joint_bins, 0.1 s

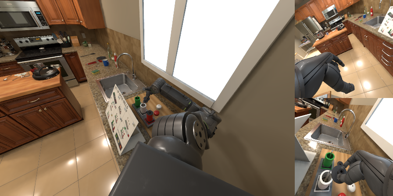R joints -40 45 52 114 43 -69 52, 328 -586 1128, 22 14 -96, 52 -85 0, 6, tips 13 26 104, 13 50 105, 6 38 52, -8 35 47, -18 35 43. L joints -19 80 30 117 97 -66 6, 426 346 1253, -9 -24 -97, -94 34 0, 37, tips 12 -5 104, 13 -73 106, 5 -37 62, -9 -34 55, -18 -33 50. Torso joints 942. Base. Head -65 42. Camera 88 -77 1620, 32 -68 -67, -91 -42 0

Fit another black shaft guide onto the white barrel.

128 128 128 128 128 128 128 0 128 128 128 128 128 128 128 128 128 128 128 128 128 128 128 128 128 128 128 128 128 128 117 128 128 128 128 128 128 128 128 128 128 128 128 128 128 128 128 128 128 128 128 128
